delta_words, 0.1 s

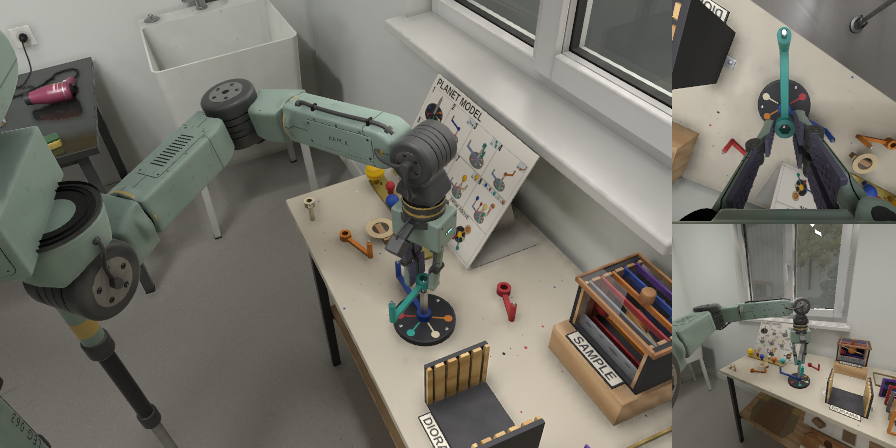R 69 679 618, 0 100 1, -77 -1 64, 23. Base. Camera 801, -8 66 74, 99 11 0

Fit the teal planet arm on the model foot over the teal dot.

R left 1 down 3 tipaway 0 close 7 B500500500
